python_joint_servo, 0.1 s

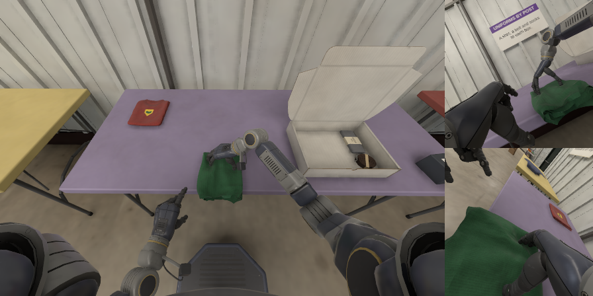R joints 21 36 -55 79 55 -71 -44, 485 3 22, 1 1 -100, 25 97 2, 96, tips 16 -9 122, 21 99 126, 4 106 125, -12 107 122, -28 104 102. L joints -29 -57 -2 117 42 29 -28, 299 135 64, 67 -24 -70, -72 1 -69, 63, tips 15 6 124, 15 -99 125, 6 -44 74, -10 -40 66, -22 -39 60. Torso joints 532. Base. Camera 106 1 641, 61 0 -79, 0 -100 0
right.servo_j([0.367, 0.636, -0.964, 1.370, 0.963, -1.246, -0.764])
right.gripper.move(0.096)
right.move_thumb(0.016, -0.009, 0.122)
right.move_index(0.021, 0.099, 0.126)
right.move_middle(0.004, 0.106, 0.125)
right.move_ring(-0.012, 0.107, 0.122)
right.move_little(-0.028, 0.104, 0.102)
left.servo_j([-0.514, -1.002, -0.033, 2.044, 0.736, 0.501, -0.483])
left.gripper.move(0.063)
left.move_thumb(0.015, 0.006, 0.124)
left.move_index(0.015, -0.099, 0.125)
left.move_middle(0.006, -0.044, 0.074)
left.move_ring(-0.010, -0.040, 0.066)
left.move_little(-0.022, -0.039, 0.060)
torso.move(0.532)
base.move(0.000, 0.000, 0.000)

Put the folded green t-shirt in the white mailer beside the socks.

right.servo_j([0.367, 0.634, -0.966, 1.368, 0.961, -1.245, -0.767])
right.gripper.move(0.095)
right.move_thumb(0.016, -0.008, 0.122)
right.move_index(0.021, 0.097, 0.127)
right.move_middle(0.004, 0.107, 0.126)
left.servo_j([-0.603, -0.928, -0.060, 1.873, 0.643, 0.761, -0.395])
left.gripper.move(0.062)
left.move_middle(0.006, -0.044, 0.075)
left.move_ring(-0.010, -0.040, 0.065)
left.move_little(-0.021, -0.039, 0.060)
